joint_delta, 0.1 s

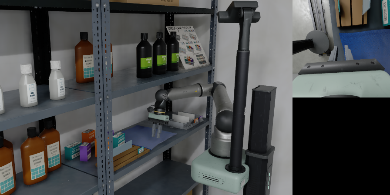R joints 65 78 95 127 110 -75 -29, 434 33 926, 0 25 -97, 100 0 0, 22. Torso joints 520. Base. Camera -512 1464 1554, 56 -79 -23, -82 -58 0

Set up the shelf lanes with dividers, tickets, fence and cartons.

R426487492498491523570500 T499
